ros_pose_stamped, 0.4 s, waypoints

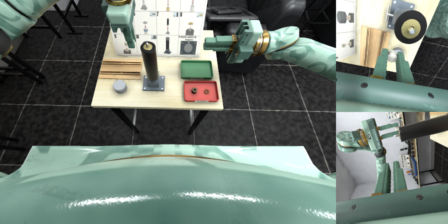R 460 -117 1027, 0 100 -1, -1 -1 -100, 7. L 504 118 999, 1 1 -100, -100 2 -1, 17. Base. Head 0 69. Camera 132 0 1321, 36 0 -93, 0 -100 0
right_pose: {position: {x: 0.4605, y: -0.1174, z: 1.0269}, orientation: {x: -0.709, y: 0.004, z: 0.000, w: 0.705}}
right_gripper: {position: 0.0070}
left_pose: {position: {x: 0.5036, y: 0.1176, z: 0.9990}, orientation: {x: -0.699, y: 0.715, z: 0.000, w: 0.005}}
left_gripper: {position: 0.0170}
base: {forward: 0.0000, left: 0.0000, turn_left: 0.000}
head: {pan: 0.001, tilt: 1.198}

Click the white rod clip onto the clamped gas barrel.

right_pose: {position: {x: 0.4606, y: -0.1176, z: 1.0269}, orientation: {x: -0.710, y: 0.003, z: 0.000, w: 0.704}}
right_gripper: {position: 0.0085}
left_pose: {position: {x: 0.4867, y: 0.0671, z: 1.0296}, orientation: {x: -0.699, y: 0.715, z: 0.001, w: 0.002}}
left_gripper: {position: 0.0000}
base: {forward: -0.0002, left: 0.0002, turn_left: 0.000}
